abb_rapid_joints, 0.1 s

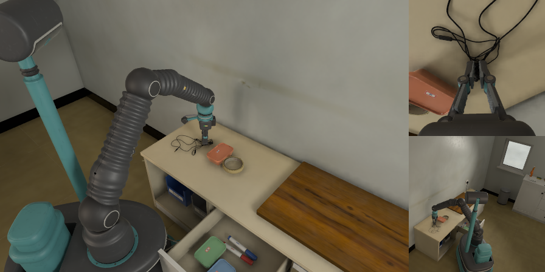R joints -53 35 93 3 53 48, 405 481 426, -5 0 -100, -7 100 0, 8. Torso joints 89. Camera 399 -596 1282, 0 79 -61, 100 -4 -4
MoveAbsJ [-53.5,35.3,93.1,3.0,53.4,47.8], vmax, fine, tool0;
g_MoveTo 8.1;
Set_torso [89.0];

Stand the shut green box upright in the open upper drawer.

MoveAbsJ [-52.0,37.0,90.3,7.3,57.5,48.5], vmax, fine, tool0;
g_MoveTo 0.2;
